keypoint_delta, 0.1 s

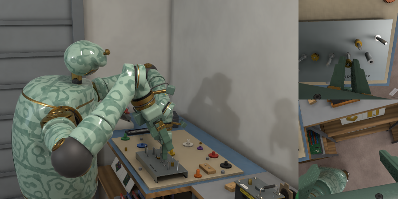R 37 364 978, 39 91 14, 34 0 -94, 110. L 67 591 1385, 1 100 0, 9 0 -100, 12. Base. Camera 680, 0 24 97, 100 0 0

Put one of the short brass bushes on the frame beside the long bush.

R500500500 L500505501499501511501501488 B500500500
